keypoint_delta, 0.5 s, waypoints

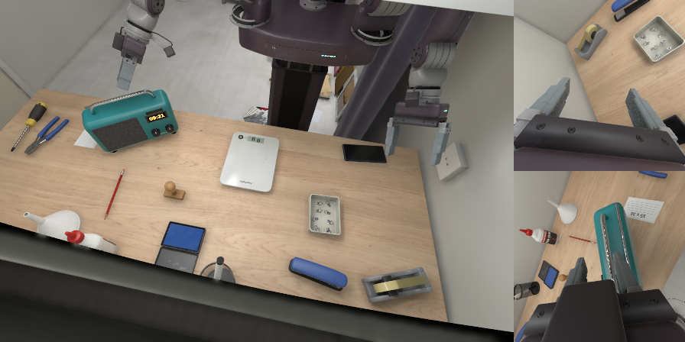R -365 476 569, -45 74 -50, -39 35 85, 46. L 391 483 337, 1 75 -66, -55 56 62, 94. Camera 711, 2 86 51, 100 -3 0

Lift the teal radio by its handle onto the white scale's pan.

R485525495493506515507494485 L500500500501500500501500500
